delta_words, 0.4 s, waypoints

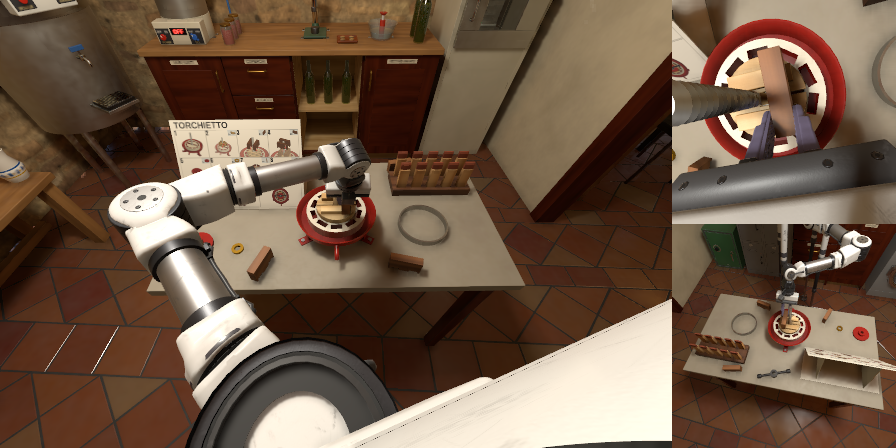R 28 538 528, -2 93 37, 100 1 3, 23. Base. Camera 696, 0 77 63, 100 0 0

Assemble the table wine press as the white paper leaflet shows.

R down 1 near 1 tipaway 0 open 11
